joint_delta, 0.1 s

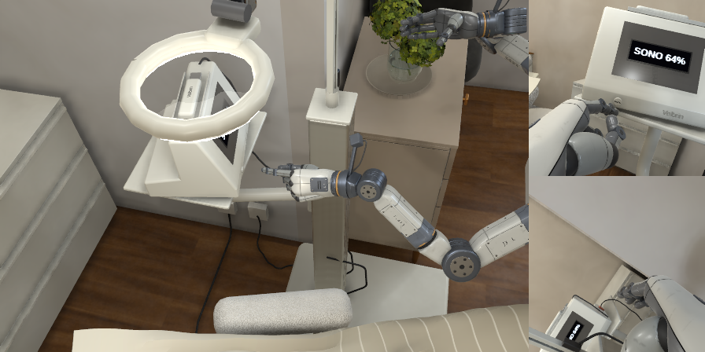R joints 71 53 -20 142 -131 87 -36, 421 -125 1197, 64 77 0, 77 -63 -10, 96, tips 15 -12 123, 21 106 124, 4 106 125, -13 107 122, -28 104 102. L joints 52 29 -22 85 22 -51 73, 682 199 989, 67 -51 -54, -73 -61 -32, 0, tips 33 -78 94, 29 -110 121, 6 -40 64, -10 -37 59, -22 -37 54. Torso joints 450. Camera 411 1003 2005, 25 -59 -77, -96 -28 -9

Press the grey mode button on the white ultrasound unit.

R500500500500500501500500 L443537529632499432534500t500500500i500500499m500500500r500500500l500500500
